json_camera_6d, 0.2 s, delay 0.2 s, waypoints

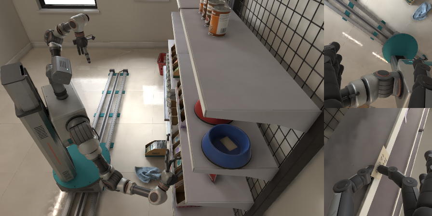R 101 285 1100, 56 -82 12, -83 -55 7, 1, tips 0 -12 144, 23 85 141, 0 7 145, -23 85 141. L -542 -366 1422, -1 74 67, 53 57 -63, 126, tips 0 76 145, 23 -74 147, 0 -74 147, -23 -74 147. Base. Camera 1633, 1 -74 -67
{"right": {"position": [0.101, 0.285, 1.100], "rotation": [-0.011, 0.134, 0.991, -0.831, -0.553, 0.065], "gripper": 0.001, "thumb": [0.000, -0.012, 0.144], "index": [0.023, 0.085, 0.141], "middle": [0.000, 0.007, 0.145], "ring": [-0.023, 0.085, 0.141]}, "left": {"position": [-0.542, -0.366, 1.422], "rotation": [0.846, -0.352, 0.400, 0.533, 0.569, -0.627], "gripper": 0.126, "thumb": [0.000, 0.076, 0.145], "index": [0.023, -0.074, 0.147], "middle": [0.000, -0.074, 0.147], "ring": [-0.023, -0.074, 0.147]}, "base": [0.000, 0.000, 0.000]}

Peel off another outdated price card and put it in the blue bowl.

{"right": {"position": [0.084, 0.290, 1.100], "rotation": [-0.010, 0.134, 0.991, -0.830, -0.554, 0.067], "gripper": 0.000, "thumb": [0.000, -0.006, 0.142], "index": [0.023, 0.079, 0.145], "middle": [0.000, 0.000, 0.142], "ring": [-0.023, 0.079, 0.145]}, "left": {"position": [-0.542, -0.366, 1.422], "rotation": [0.846, -0.352, 0.399, 0.533, 0.568, -0.627], "gripper": 0.126, "thumb": [0.000, 0.076, 0.145], "index": [0.023, -0.074, 0.147], "middle": [0.000, -0.074, 0.147], "ring": [-0.023, -0.074, 0.147]}, "base": [0.000, 0.000, 0.000]}
